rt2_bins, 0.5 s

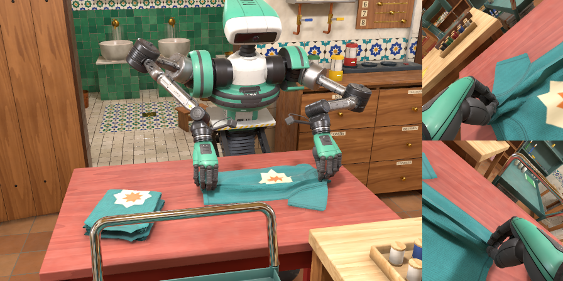R 583 -267 41, -2 1 -100, 100 -5 -2, 0, tips 15 44 122, 19 59 125, 4 57 125, -12 53 122, -28 54 109. L 605 95 40, -2 0 -100, -100 5 3, 0, tips 15 -52 119, 20 -56 125, 4 -50 123, -12 -51 122, -28 -53 109. Base. Camera 1726 -507 644, -91 19 -36, 21 98 -1

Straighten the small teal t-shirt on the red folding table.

0 127 128 130 128 128 128 255 128 128 128 128 128 128 128 128 128 128 128 128 128 128 128 127 128 130 128 129 128 255 128 128 128 128 128 128 128 129 128 128 129 128 128 129 128 128 128 128
